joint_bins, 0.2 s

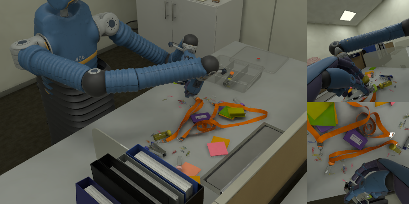R joints 102 0 -92 63 -54 102 -66, 672 260 151, -78 47 -41, 9 -56 -82, 37, tips 14 15 145, 24 66 142, 7 68 143, -10 34 61. L joints 28 45 0 127 84 -57 12, 625 240 182, 17 -70 -69, -76 36 -55, 17, tips 14 -26 144, 24 -59 142, 6 -57 141, -9 -36 58. Torso joints 226. Camera 1583 -857 1032, -60 57 -56, 71 70 -5

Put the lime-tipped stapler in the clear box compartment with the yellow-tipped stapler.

129 128 128 122 128 132 124 85 128 129 127 128 128 128 128 128 128 129 127 131 128 128 128 128 128 127 128 5 128 128 128 128 128 128 128 128 128 128 128 128 128
